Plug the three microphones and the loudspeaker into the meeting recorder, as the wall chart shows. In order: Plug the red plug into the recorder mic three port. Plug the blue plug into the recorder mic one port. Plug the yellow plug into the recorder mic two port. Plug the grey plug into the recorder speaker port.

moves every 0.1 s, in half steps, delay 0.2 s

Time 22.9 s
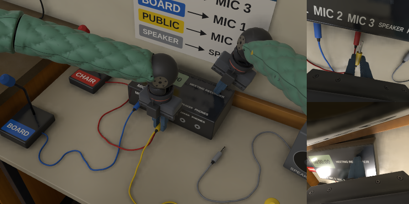C545 R547682442470594518580535452000e583601310 L502692416500600500584500446014e381599407

L483524522
L497514510
hold
L500498498
hold
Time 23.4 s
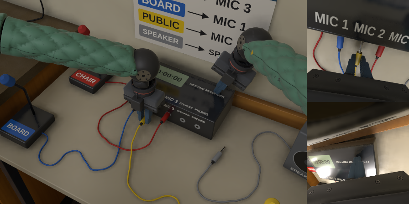C545 R547682442470594518580535452000e583601310 L492697425500600500586500449014e373602407

L500498498
hold
L502498500
L504498503
L507498507
L509498509
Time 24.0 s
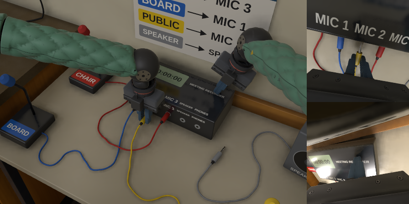C545 R547682442470594518580535452000e583601310 L492697426500600500586500449014e373602407

L510498514
L512498516
L513498520
L515498522e528504504
L517498525e530504504
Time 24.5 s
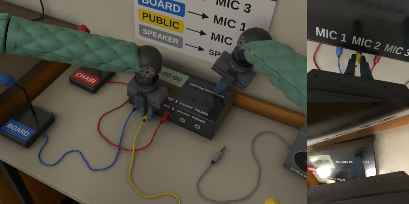C545 R547682442470594518580535452000e583601310 L495697429500600500586500449014e376603408

L517498525504500499500
L515498524
L513498520
L507498509
L500498498
